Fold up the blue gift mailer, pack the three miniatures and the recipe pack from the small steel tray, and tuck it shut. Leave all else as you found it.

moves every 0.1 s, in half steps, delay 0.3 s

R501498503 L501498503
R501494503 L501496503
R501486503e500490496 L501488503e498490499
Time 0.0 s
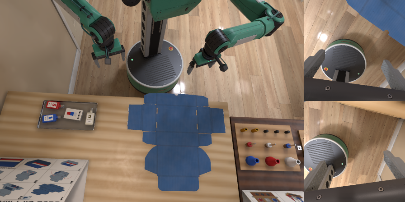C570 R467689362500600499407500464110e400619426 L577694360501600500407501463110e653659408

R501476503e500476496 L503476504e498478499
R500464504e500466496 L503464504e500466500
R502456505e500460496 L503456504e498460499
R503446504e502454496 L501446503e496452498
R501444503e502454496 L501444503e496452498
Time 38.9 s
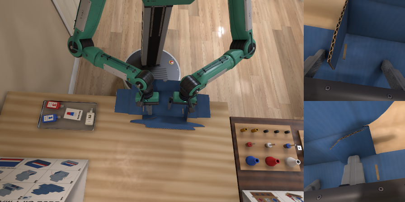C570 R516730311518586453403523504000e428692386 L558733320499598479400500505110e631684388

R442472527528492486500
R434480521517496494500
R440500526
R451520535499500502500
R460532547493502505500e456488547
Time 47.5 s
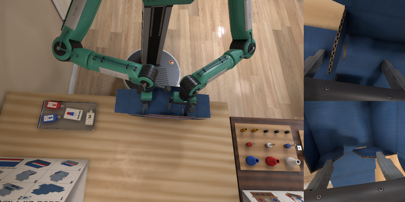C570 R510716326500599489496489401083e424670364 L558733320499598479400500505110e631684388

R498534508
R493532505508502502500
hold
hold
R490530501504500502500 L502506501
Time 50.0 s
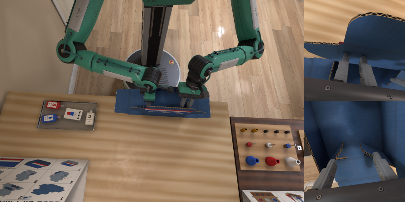C570 R514718328501600498496498400070e427672364 L553692305489583446401490504020e634674380

L521512578506500497500
L536526584
L549534580499500497500
L558544573497500496500
L562548566497500496500
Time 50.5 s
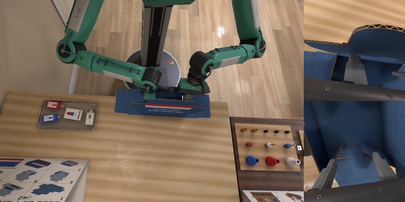C570 R514718329501600498496498400069e427672364 L555693313489585449401490505000e638676383

L566552559497500494500e569496577
L568556551495500493500e567490578
L568562542491500491500e561490580
L567566540489500491500e555490583
L566564539485498494500e551488585
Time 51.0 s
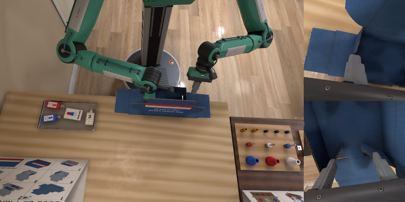C570 R514718329501600499496499400070e427672364 L571704332492584447400493505000e655678403

Re498502504 L561564543483498498500
L553562545480500498500
L546560541478500499500
L534564526484500500500
L523568504
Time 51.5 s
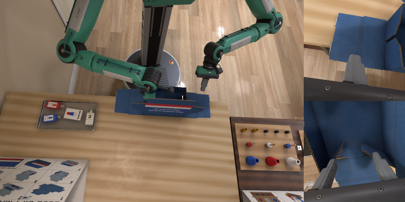C570 R514718329501600499496499400070e427672364 L589721344497578438400499504000e670675425

L514562478
L506552464
L501534462e486514476
L498518467
L498506478
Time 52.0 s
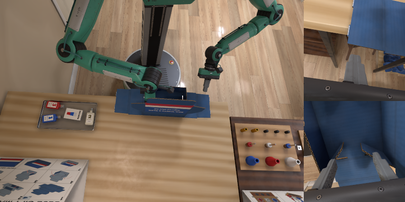C570 R514718329501600499496499400070e427671363 L598738348496571429400500505000e672675438

hold
L498498499
hold
hold
hold
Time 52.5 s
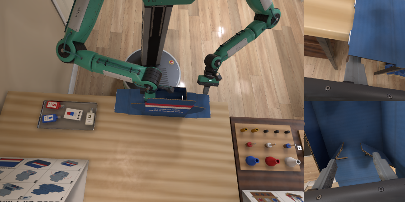C570 R514718329501600499496499400070e427671363 L599743341496571430400500505000e670678434

L496500498
L494498499
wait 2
L498500499
hold
L499492493
L500478484
L496456482
L490432490
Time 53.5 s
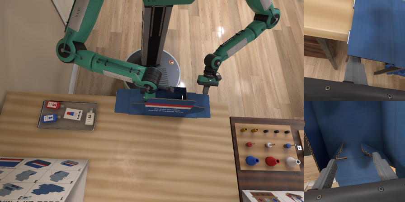C570 R514718329501600499496499400070e427671363 L598743341496571430400500505000e670678434

L480418496e510482478
L467414498e502488471
L455418498e491500467
L445422500e482510463
L440428501e471518457
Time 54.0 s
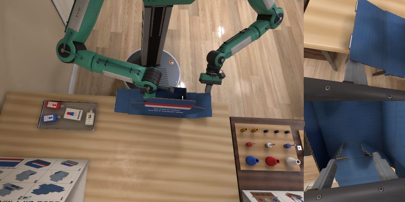C570 R514718329501600499496499400070e427671363 L597730338496571430400500505000e672675430

L434432500e464522450
L429438500
L422448500
L419464501503500499500
L417482502507500499500
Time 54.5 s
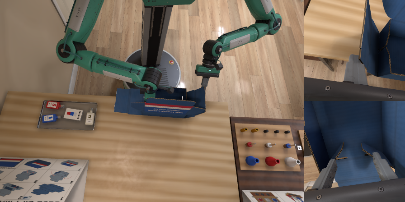C570 R514718328501600499496499400070e427671363 L583711339496571430400500505000e666677420

L422498493516500500500e424526435
L428510481524500497500e424516431
L444518469526500498513e434506441
L465524465523500499500
L490522469518500501533
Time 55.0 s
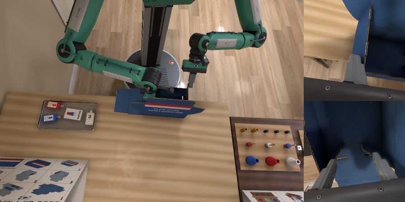C570 R514718328501600499496499400070e427671363 L564703339497575434400500504000e649686406

L511516476512500500500
L521512482506500501526
L525512484503500499500
L518520476503500499508
L510530465
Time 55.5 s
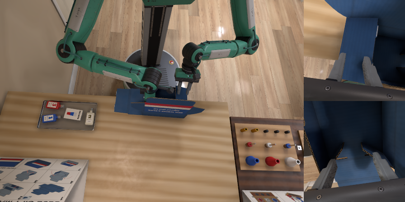C570 R514718328501600499496499400070e427671363 L557708332498586449400500504033e639686396

L503540458
L498544458
L495544463498500499500
L496554466
L498550471498500499488
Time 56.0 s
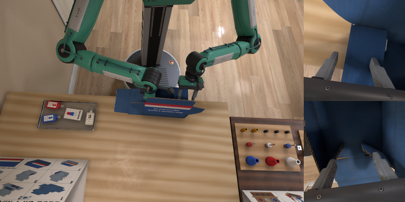C570 R514718328501600499496499400070e427671363 L561714324497587451400500504062e641685397

L500550479e493506501
R491528504 L507538488499498497463
R491524504 L513518493
R491522504 L514504496500500500471
L510500499
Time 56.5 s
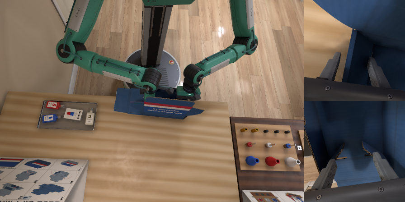C570 R513718328501600500496500400071e427671363 L561726317497587450400499505050e638687397

R500502500500500500500 L496500503
R502500501500500500500
hold
hold
hold
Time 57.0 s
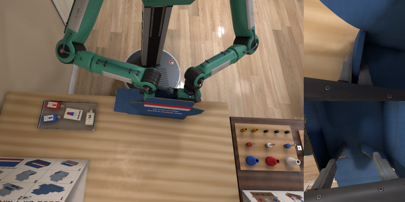C570 R513718328501600500496500400072e427671363 L563728316497587450400500506009e639687397

hold
hold
hold
hold
hold
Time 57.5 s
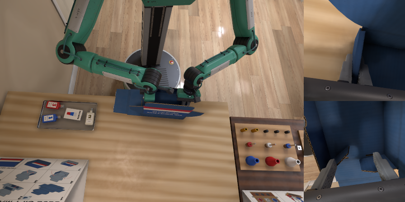C570 R513717328501600500496500400072e427671363 L562728316497587450400500505009e639687397

hold
L499512502500498500506
L500524500
L500532500
L500536500502498501506
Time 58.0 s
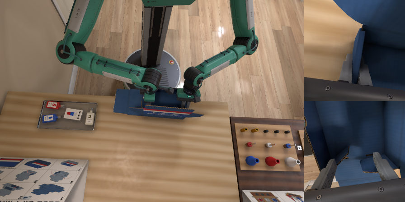C570 R513717328501600500496500400072e427671363 L562728316497587450400500505009e639687397

L502540501
L502536501500498500510
L502532501500498500503
hold
hold
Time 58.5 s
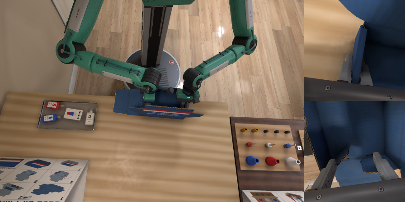C570 R513717328501600500496500400072e427671363 L562731316497587450400499505010e638688398

hold
hold
hold
hold
R499486502500500500503 L502516496494500499487
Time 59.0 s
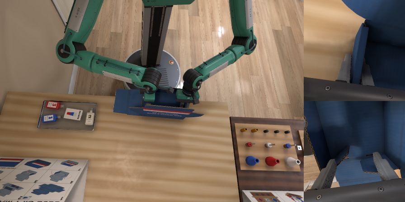C570 R513717328501600500496500400072e427671363 L562732316497588452400499505013e637688398

R496470503 L501508498494502499500
R486466504498506499496 L501500498494504499500
R474472511496512500473 L501494498493504501500
R455484519488526500500 L501492498
R441498524480544498475
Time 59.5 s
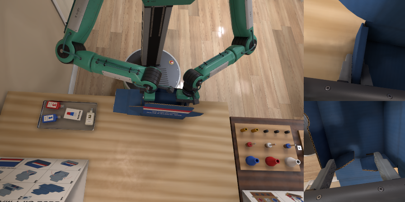C570 R513715328501600500496500400075e427670363 L562732316496588453400499506009e638688398

R431510533476558494500
R430516539474566490473
R438524546469572485500
R446532552465574481500
R451536555460574478500
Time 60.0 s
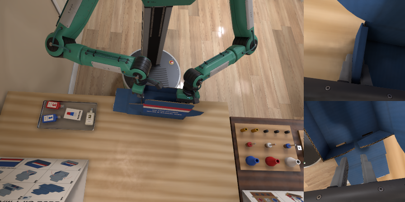C570 R500712333501599487466488407025e414670372 L562732316495587450400499508009e639688398

R455538553458572477500
R462536548457570470500
R465534542459566463500
R467538539459560459500
R468546533462552461500e484508592
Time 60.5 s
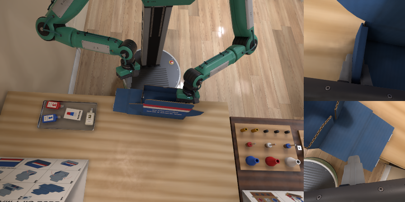C570 R486721346499589455414476455000e398675398 L562731316496587450400499508009e639688398

R471556519475534475500e492506560
R478564499490514490500e499504527
R485562478e507508504
R489552466e509510491
R494532465e509508484
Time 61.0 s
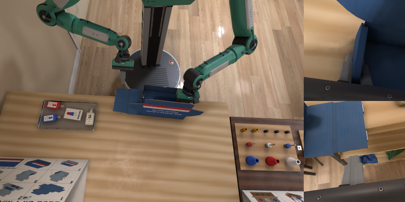C570 R477732355496572430400500506000e393677423 L562731316496587450400499508009e639688398

R497514469 L501498503
R498490474
R499468477
R503442486
R512422495
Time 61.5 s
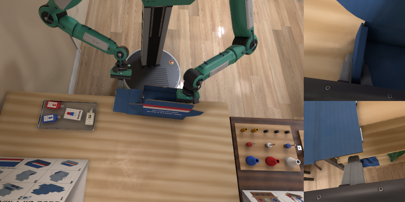C570 R474744347495571429400501507000e395679422 L562732315496587450400499508009e638688398

R523414499e500496475
R537416500e514510471
R547420498e529524468
R554424498e543534464
R561428497e555544459
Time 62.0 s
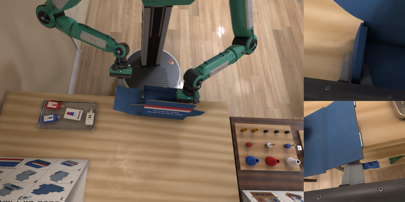C570 R476729343496571430400501507000e394677417 L562732316495587451400499507009e638688398

R568432497e569550454
R574444495e580552451
R578454495e589552451
R578470495504500500500e593548451
R577486492512500500500e592540453
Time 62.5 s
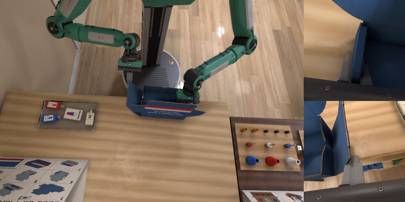C570 R490710342496571430400501507000e405686408 L562732316495587451400498506009e638688398

R571502482519500499500e588528453
R565512470525498496513
R545520461526498494500
R518522464521500495533
R495520477515500497500
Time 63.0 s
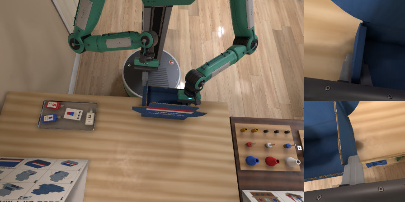C570 R508704340494576435400499508000e428697395 L563732315494588453400497506009e639688398

R480512487508500498525
R472510489503500499500
R474514485503500499508
R482524474
R488534464 L499498502499502502500
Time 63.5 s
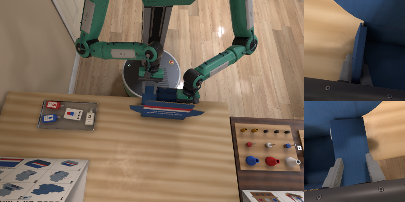C570 R512709332497586449400501508055e434697391 L562732315497587451400500507009e638688398

R494540460
R496542461
R500544468
R499546472499500502487e503500495
R498548478
